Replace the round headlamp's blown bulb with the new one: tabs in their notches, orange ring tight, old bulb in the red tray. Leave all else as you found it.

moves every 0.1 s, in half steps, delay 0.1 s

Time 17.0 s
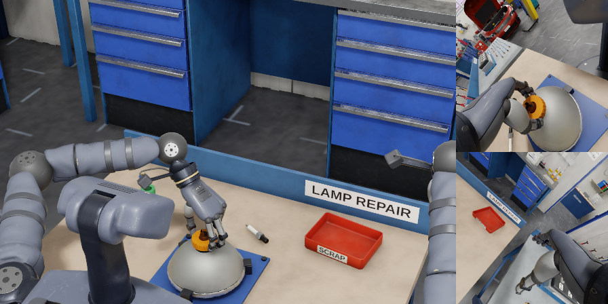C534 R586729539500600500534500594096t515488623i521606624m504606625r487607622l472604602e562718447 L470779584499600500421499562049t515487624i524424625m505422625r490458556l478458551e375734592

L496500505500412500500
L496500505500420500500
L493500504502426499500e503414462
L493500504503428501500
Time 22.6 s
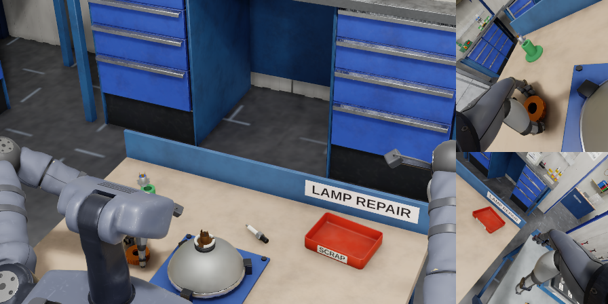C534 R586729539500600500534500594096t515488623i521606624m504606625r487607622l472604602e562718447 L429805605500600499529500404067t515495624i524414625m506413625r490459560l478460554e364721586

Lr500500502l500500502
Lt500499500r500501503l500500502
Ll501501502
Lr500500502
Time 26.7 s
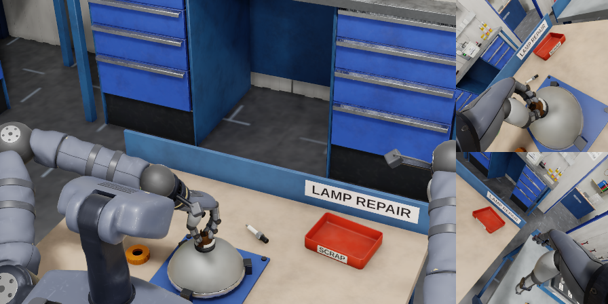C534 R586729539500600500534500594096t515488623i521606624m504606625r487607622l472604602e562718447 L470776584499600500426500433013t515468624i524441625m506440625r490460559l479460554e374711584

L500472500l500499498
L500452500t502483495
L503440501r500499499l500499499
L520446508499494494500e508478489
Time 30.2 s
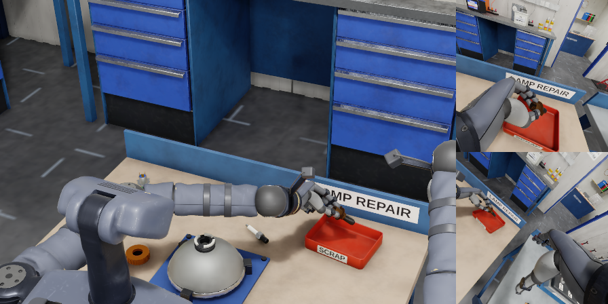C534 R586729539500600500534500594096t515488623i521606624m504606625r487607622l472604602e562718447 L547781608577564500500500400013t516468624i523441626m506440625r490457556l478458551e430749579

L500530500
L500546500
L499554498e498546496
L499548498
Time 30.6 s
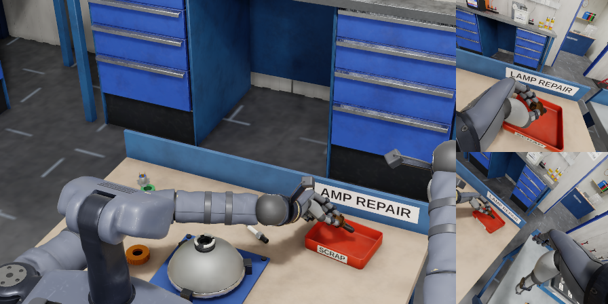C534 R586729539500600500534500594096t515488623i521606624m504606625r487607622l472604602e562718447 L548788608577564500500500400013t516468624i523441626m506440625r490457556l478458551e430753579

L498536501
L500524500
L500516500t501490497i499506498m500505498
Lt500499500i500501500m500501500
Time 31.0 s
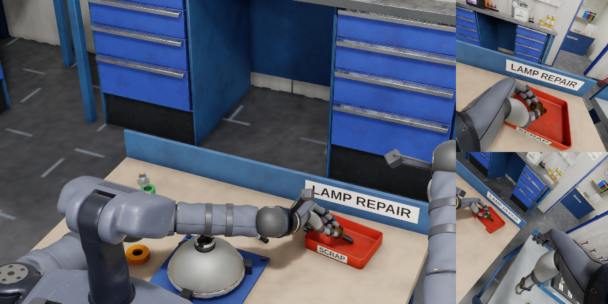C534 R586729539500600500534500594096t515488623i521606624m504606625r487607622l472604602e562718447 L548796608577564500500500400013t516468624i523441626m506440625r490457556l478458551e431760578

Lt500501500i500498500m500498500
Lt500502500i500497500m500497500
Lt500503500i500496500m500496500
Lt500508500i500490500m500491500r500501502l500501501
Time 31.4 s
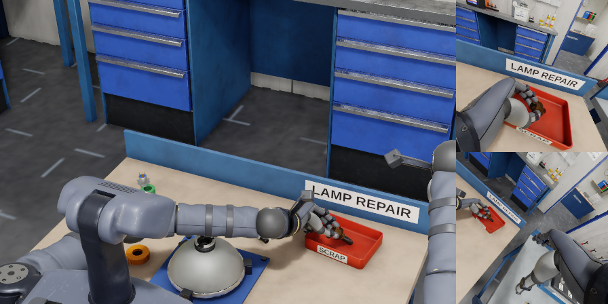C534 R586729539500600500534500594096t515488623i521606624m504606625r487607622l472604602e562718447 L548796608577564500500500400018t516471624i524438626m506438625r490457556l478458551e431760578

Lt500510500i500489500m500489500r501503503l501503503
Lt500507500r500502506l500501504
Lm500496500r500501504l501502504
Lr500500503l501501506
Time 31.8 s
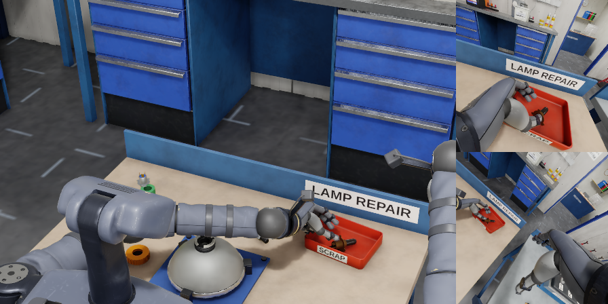C534 R586729539500600500534500594096t515488623i521606624m504606625r487607622l472604602e562718447 L548796608577564500500500400038t516480624i524427626m506427625r490460560l478460554e431760578

Lr500499504
hold
Lr500500502
Lr500500502
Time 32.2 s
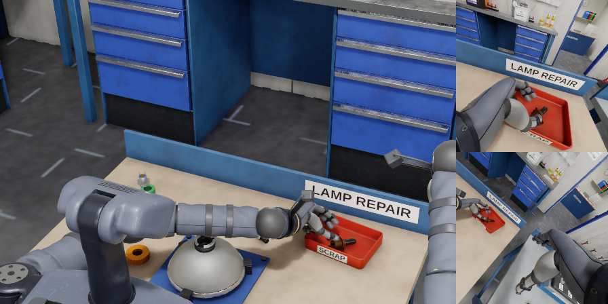C534 R586729539500600500534500594096t515488623i521606624m504606625r487607622l472604602e562718447 L548796608577564500500500400039t515480624i524426626m506427625r490459565l479461559e431760578

hold
L498494501r500500501
L500482500
L498460501501500502500t500498500i500502500m500501500
L495436503502502504500t500493499i500505499m500503499r500500499l500499499
L484418508504504507500t499500500i500502499m500501500r500501500l500500501e485442515
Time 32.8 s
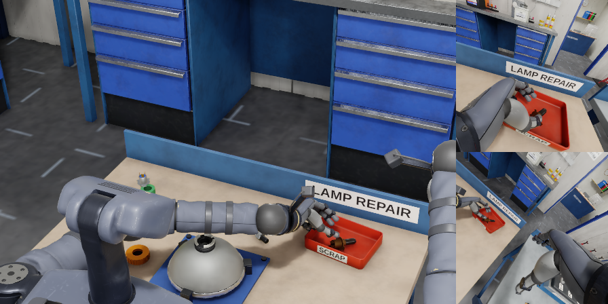C534 R586729539500600500534500594096t515488623i521606624m504606625r487607622l472604602e562718447 L548792608576564500500500400038t516480624i524427626m506427625r490459566l479461559e430758578

L469406514505506513500t500494499i500504499m500503499r500500499l500500499
L449416523508506519500t500499501i500502501m500502501r500500501l500500501
L427440534508508520500t500497500i500501500m500501500
L413466541506508520500t501490498i499505499m500505499r500500498l500499498
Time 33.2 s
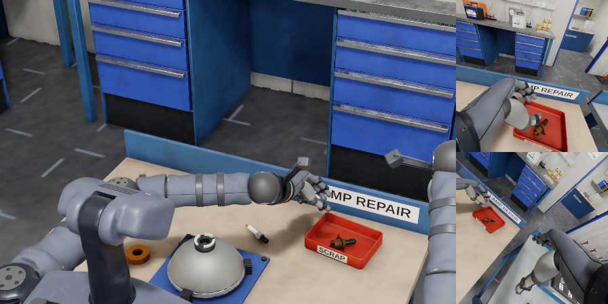C534 R586729539500600500534500594096t515488623i521606624m504606625r487607622l472604602e562718448 L541774612570571500496504400029t515475624i524431625m506430625r490460565l479461559e425745582

L408482544506508520500t500498500i500502500m500502500r500501500l501500500e424472531
L405492543506510520500t500493498i500505499m500504499r500500498l501500498e422474528
L405498543506510520500t499506502i501497501m500499501r500500502l500500501e419480522
L403500544505508518500t499505501l500500501e422490519
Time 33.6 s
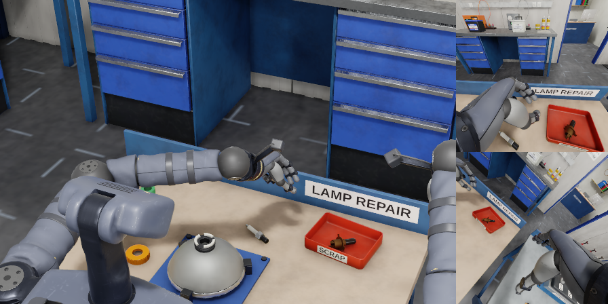C534 R586729539500600500534500594096t515488623i521606624m504606625r487607622l472604602e562718447 L521769621559581500489508401021t516470623i523434625m506433625r490460565l479461559e409739589

L403498544505508518500m500498501e426490514
L405498543505510518500i500499500e423488509
L405498543505510518500e426492505
L405498543503508519500e433490501
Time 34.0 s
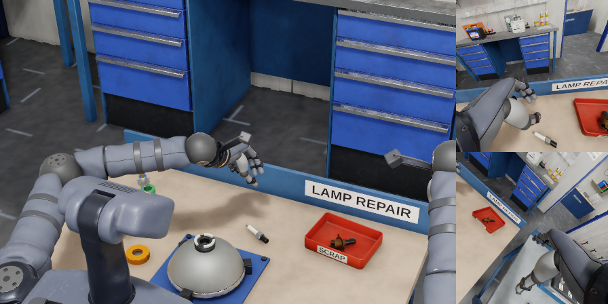C534 R586729539500600500534500594096t515488623i521606624m504606625r487607622l472604602e562718447 L499769630548588500481510402028t515475624i524432625m506432625r490460566l479461560e392736592

L405500543503508519500e436492498
L406498545503510519500e439494496
L406498545503510519500e443496494
L405498543503510519500e443494491
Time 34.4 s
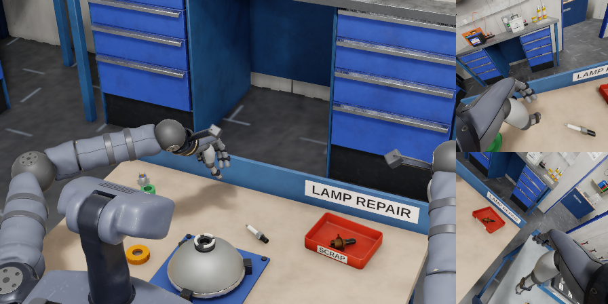C534 R586730539500600500534500594096t515488623i521606624m504606625r487607622l472604602e562718447 L478769640535594500473510404028t515475624i524432625m506432625r490460566l479461560e377735592

L405500543503510519500
L406498545503510519500
L405500543503510519500
L405502543500510518500
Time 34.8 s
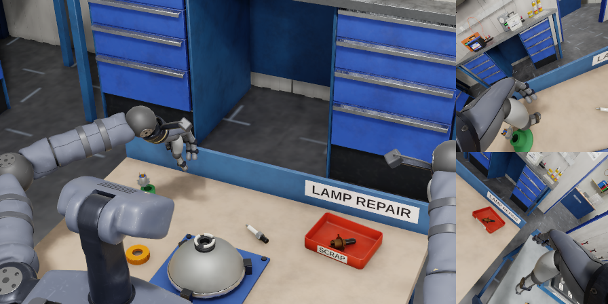C534 R586729539500600500534500594096t515488623i521606624m504606625r487607622l472604602e562718447 L457769650522598500465508407028t515475624i524432625m506432625r490460566l479461560e366735590

L405506543500510518500e469498492
L413516541501510520500
L426528535501510520500
L447536523501508515500
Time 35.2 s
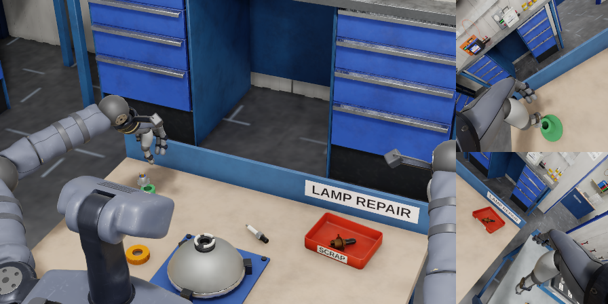C534 R586729539500600500534500594096t515488623i521606624m504606625r487607622l472604602e562718447 L436771659508600500457503410028t515475624i524432625m506432625r490460566l479461560e358735588

L473532512500506509500
L491522505500504504500
hold
L500502500
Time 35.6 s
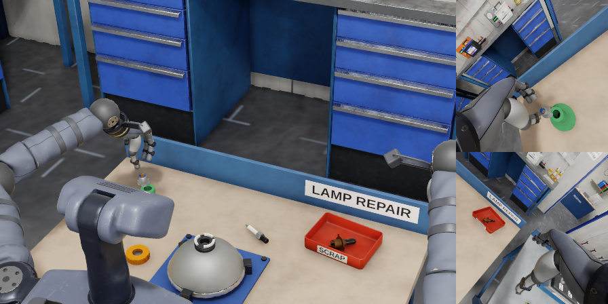C534 R586729539500600500534500594096t515488623i521606624m504606625r487607622l472604602e562718447 L428777663500600500452500412028t515475624i524432625m506432625r490460566l479461560e357738588

hold
hold
L500506500
L498516501t500499500
L497530499i500501500m500501500
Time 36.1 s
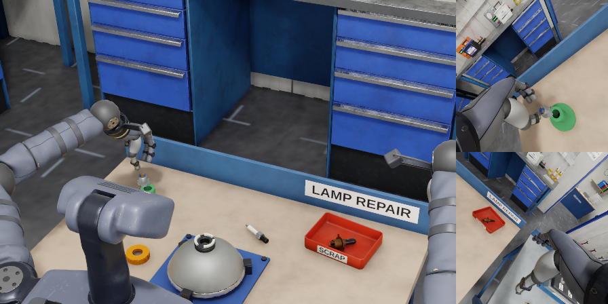C534 R586729539500600500534500594096t515488623i521606624m504606625r487607622l472604602e562718447 L428779663500600500452500412028t515475624i524432625m506432625r490460566l479461560e357738588

L496538497
L497538499
L498534501e497506499
L500526500
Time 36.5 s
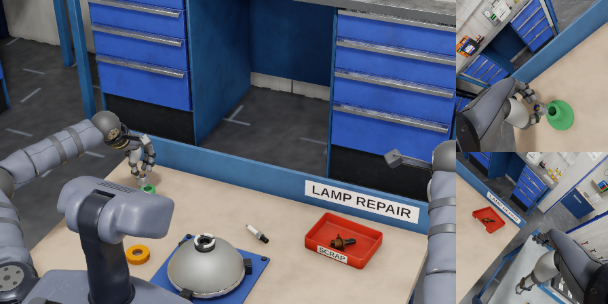C534 R586729539500600500534500594096t515488623i521606624m504606625r487607622l472604602e562718447 L428786663500600500452500412026t515474624i524433625m506433625r490460566l479461560e356742588

L499518498
hold
L500502500
Lt500496500i500504500m500504500
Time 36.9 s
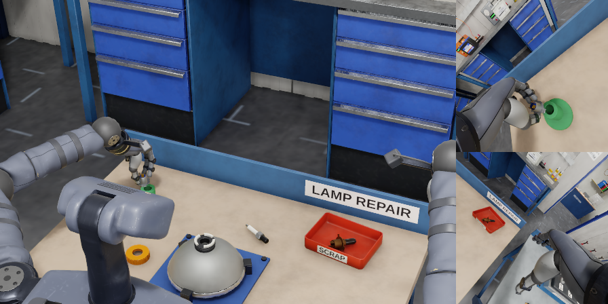C534 R586729539500600500534500594096t515488623i521606624m504606625r487607622l472604602e562718447 L428790663500600500452500412026t515474624i524433625m506433625r490460566l479461560e355742588

Li500505500m500505500
L500500500t500496500i500505500m500505500
Lt500496500i500505500m500505500
Lt500496500i500505500m500505500
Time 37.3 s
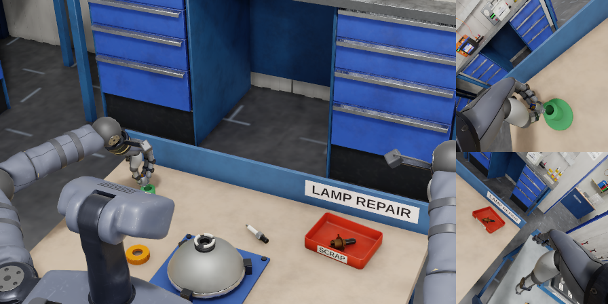C534 R586729539500600500534500594096t515488623i521606624m504606625r487607622l472604602e562718447 L428790663500600500452500412018t515470624i524438625m506437625r490460566l479461560e355742588

Lt500501500i500505500m500500499
Lt500499500i500501500m500502500
Lt501490497i499503498m500505498r500500499l500500499
Lt502482494i498506497m499508497r500500497l500500497
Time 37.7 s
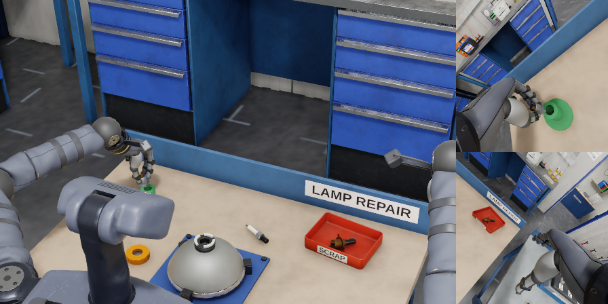C534 R586729539500600500534500594096t515488623i521606624m504606625r487607622l472604602e562718447 L428790663500600500452500412016t515471625i524441626m506439626r490460566l479461560e355742588

Lt502483495l501500497
Li499507498m499508496r500500497
Lr500500497l501499498
Lt501484495r500500497l500500498
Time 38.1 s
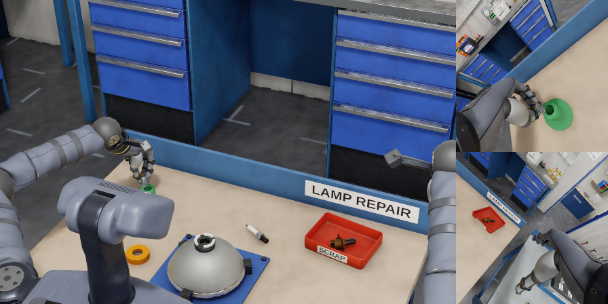C534 R586729539500600500534500594096t515488623i521606624m504606625r487607622l472604602e562718447 L428790663500600500452500412013t516468624i524441625m506440625r490460563l479461557e355742588

Li498508498m500508497r500500497l500500498
Lr500500497l500500498
L500498500t501483494i498508497m500509496l500499498
L500488500r500499497l500499498
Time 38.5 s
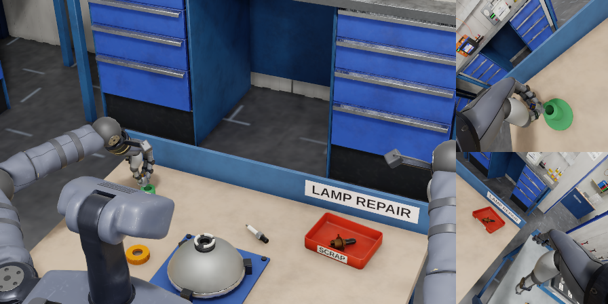C534 R586729539500600500534500594096t515488623i521606624m504606625r487607622l472604602e562718447 L428790663500600500452500412013t515468624i523441626m506440625r490460560l479460554e355742588

L500474500
L500456500
L500440500r499499499l500499499
L503428494501504502500
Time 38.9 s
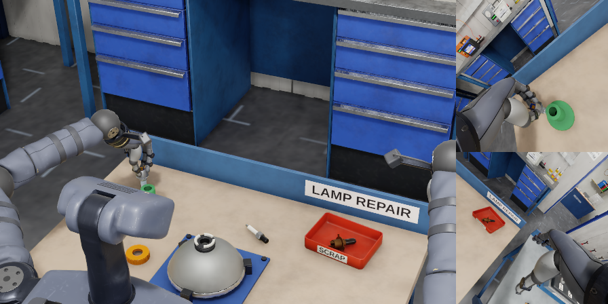C534 R586729539500600500534500594096t515488623i521606624m504606625r487607622l472604602e562718447 L428783663500600500452500412013t515468624i523441625m506440625r490459557l479459552e356741588

L508422485500508500500
L515420469500512500500t500483494r500499499
L526420455500516500500e501462493
L537440433498520501500
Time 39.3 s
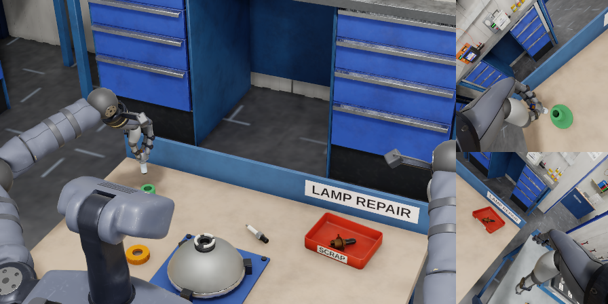C534 R586729539500600500534500594096t515488623i521606624m504606625r487607622l472604602e562718447 L430766658500600500446500416013t515468624i523441625m506440625r490458556l478458552e356735587

L545464418498522501500r500499499l500500499
L548486411500520500500t501481494i499509497m500510496
L549496409500520500500t501480493
L550500406498520501500e498490496
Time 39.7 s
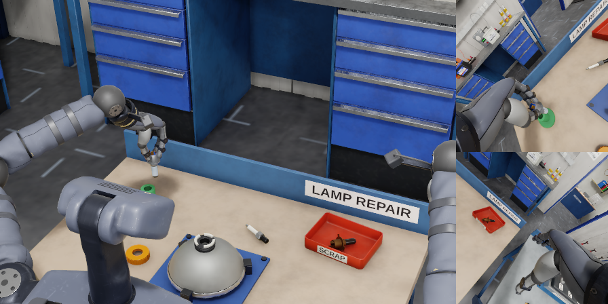C534 R586729539500600500534500594096t515488623i521606624m504606625r487607622l472604602e562718447 L440759640500600501434500425012t515468624i524441625m506440625r490457556l478458551e355730586

L551500408498518501500m500511495e504488498
L551500408500518500500e510490502
L551500408499520498500e513490502
L551500408499520498500
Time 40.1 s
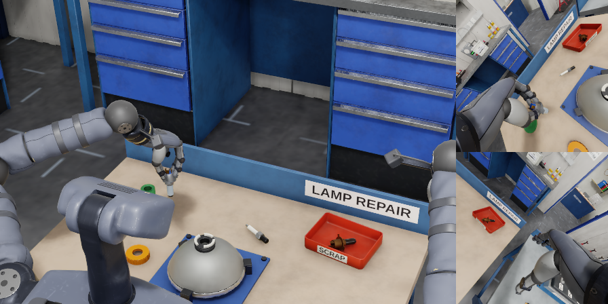C534 R586729539500600500534500594096t515488623i521606624m504606625r487607622l472604602e562718447 L451759620499600501424500435012t514468624i524442625m507439625r490457556l478458551e355728586

L551500408498520501500
L551500408498520501500
L549500409500518500500
L544500416499516498500
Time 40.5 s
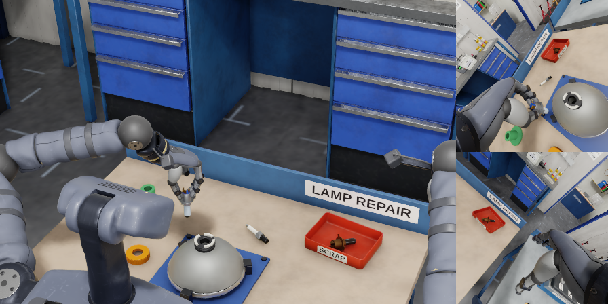C534 R586729539500600500534500594096t515488623i521606624m504606625r487607622l472604602e562718447 L462759599499600500415500447012t514468624i524442625m507439625r490457556l478458551e361726587

L539500428499516498500
L529500448498512501500e526486502
L517502468498506501500
L508506485t502480493
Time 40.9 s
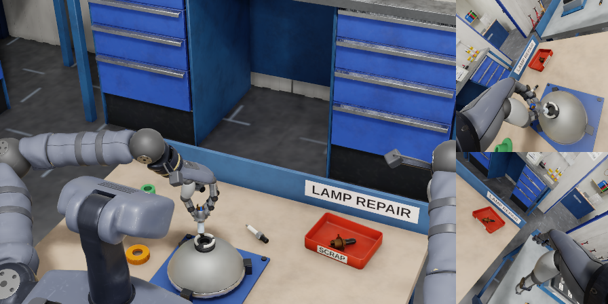C534 R586729539500600500534500594096t515488623i521606624m504606625r487607622l472604602e562718447 L470759586499600500410499456012t514468624i524442625m507439625r490457556l478458551e368723588

L503510496
L498510501
L498508501
hold
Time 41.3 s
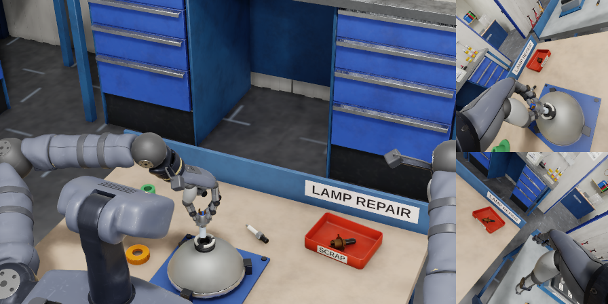C534 R586729539500600500534500594096t515488623i521606624m504606625r487607622l472604602e562718447 L470761584499600500410499456012t515468624i524442625m507439625r490457556l478458551e369723588

hold
hold
L502508499511496499500
L503520496519492497500
L502536495515494499500
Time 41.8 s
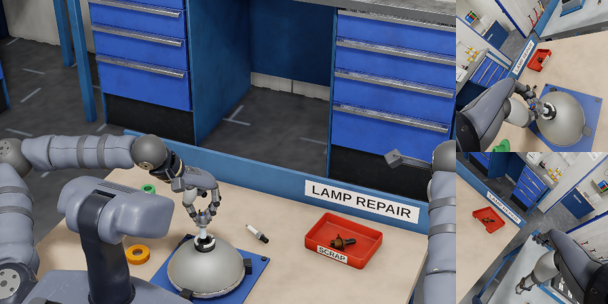C534 R586729539500600500534500594096t515488623i521606624m504606625r487607622l472604602e562718447 L470762585500600503411501455012t515468624i524442625m507439625r490457556l478458551e369723588

L501546497506498499500
L498546501502500499500t503480493
L499536503
L500526500
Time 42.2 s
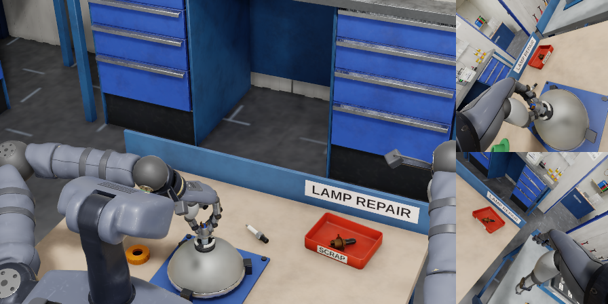C534 R586729539500600500534500594096t515488623i521606624m504606625r487607622l472604602e562718447 L471771584501600510412505453012t515468624i524442625m507439625r490457556l478458551e370726589

L499518498
L500514500
L500510500
L500506500
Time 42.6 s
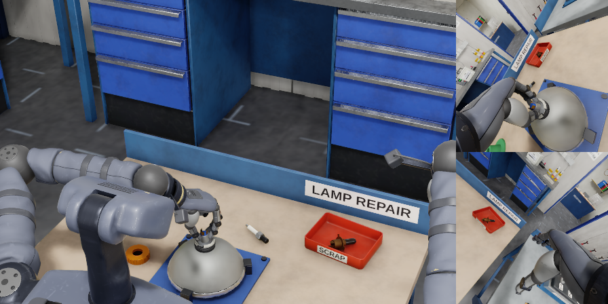C534 R586729539500600500534500594096t515488623i521606624m504606625r487607622l472604602e562718447 L471776584501600510412505453012t515468624i524441625m507439625r490457556l478458551e370729590

hold
hold
hold
L497500499501506502500e495494498
L497500499501512502500e492494497
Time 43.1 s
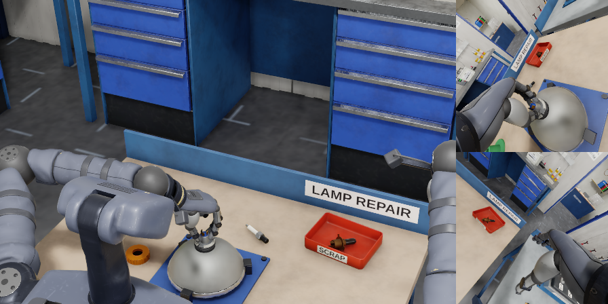C534 R586729539500600500534500594096t515488623i521606624m504606625r487607622l472604602e562718447 L471776584501599510412506453012t515468624i524442625m507440625r490457556l478458551e370729590

L497502499500510500500
L497502499498506501500
hold
hold
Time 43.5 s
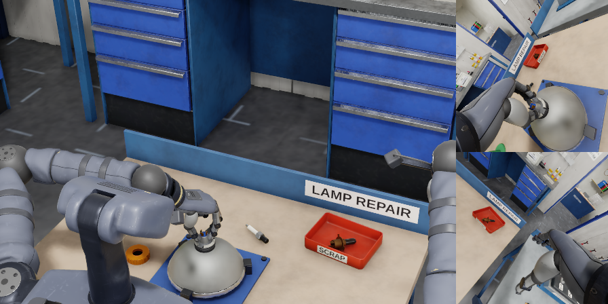C534 R586729539500600500534500594096t515488623i521606624m504606625r487607622l472604602e562718447 L470776584501599510409505459012t515468624i524441625m507439625r490457556l478458551e369729590

hold
Lt501490497i499505498m499506497
Lt500501500i500501500m500501500
Lt500502500i500498500m500499500
Lt500503500i500497500m500497500
Lt500503500i500496500m500496500
Lt500505500i500493500m500494500r500501502l500501501
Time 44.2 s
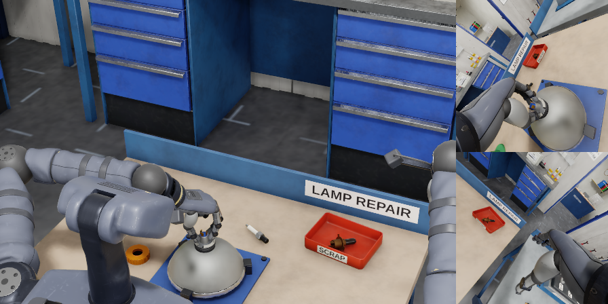C534 R586729539500600500534500594096t515488623i521606624m504606625r487607622l472604602e562718447 L470776584501600510409505459018t515470624i525439625m507437625r490457556l478458551e369729590

L500498500t500503500i499494500m500495500r500502506l501502505
Lm500497500r500501504l500501504
Lr500503504l501502504
Lr500501505l501501504
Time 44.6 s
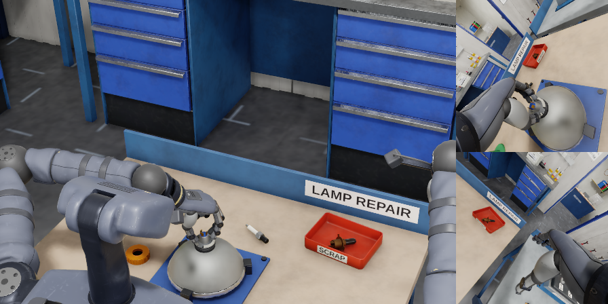C534 R586729539500600500534500594096t515488623i521606624m504606625r487607622l472604602e562718447 L470776584501600510409505459027t515474624i524432625m507432626r490459560l478460555e369729590

Ll501501504
Ll500499503
Lr500500502l500500502
Ll500500501
Lr500500501
